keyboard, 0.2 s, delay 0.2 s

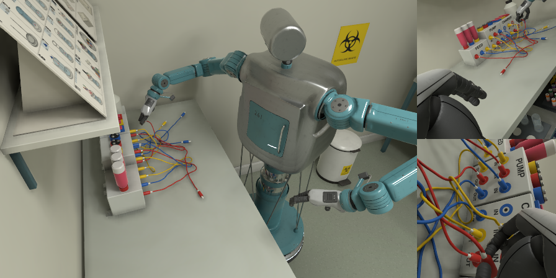R -328 882 1194, -43 90 7, -25 -4 -97, 1, tips 17 35 105, 19 57 108, 6 45 63. L 334 798 622, -9 92 37, 98 15 -14, 96, tips 15 12 123, 21 -106 124, 4 -106 125. Base. Camera 978, 0 64 77, 100 0 0

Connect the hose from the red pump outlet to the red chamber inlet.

R> a12 f7 s9 k1 q10 x1
